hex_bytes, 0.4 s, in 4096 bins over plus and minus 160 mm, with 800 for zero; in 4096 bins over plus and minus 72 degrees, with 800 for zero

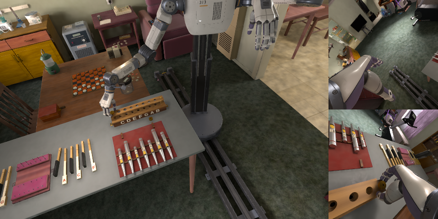R -427 906 829, -1 100 1, -43 1 -90, 37, tips 15 21 124, 24 73 125, 6 72 125, -10 40 65, -22 39 58. L 308 399 697, 0 100 0, -1 0 100, 96, tips 15 12 123, 21 -106 124, 4 -106 125, -13 -107 122, -28 -104 102. Base. Camera 1816, -7 74 67, 100 10 0

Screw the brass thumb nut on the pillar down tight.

7F67FF8008057FD349B307FD83C8008037E67FF8007E17FF8008008107FE7FF80C800800800800800800000800800800800800800800800800800800800800800800800800800
